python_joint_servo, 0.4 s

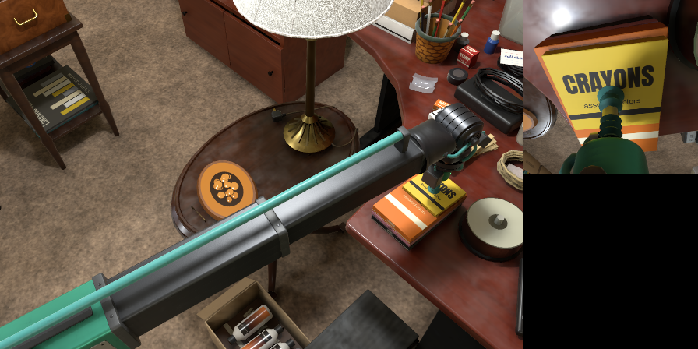R joints 13 93 252 252 0 -93 -13, 1006 -223 818, 0 0 -100, 0 -100 0, 0. Torso joints 456. Camera 380 -457 1675, 37 48 -80, 74 -67 -6
arm.servo_j([0.229, 1.626, 0.252, 0.252, 0.000, -1.625, -0.229])
arm.gripper.move(0.000)
torso.move(0.456)

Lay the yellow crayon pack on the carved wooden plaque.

arm.servo_j([0.229, 1.639, 0.252, 0.252, 0.000, -1.638, -0.229])
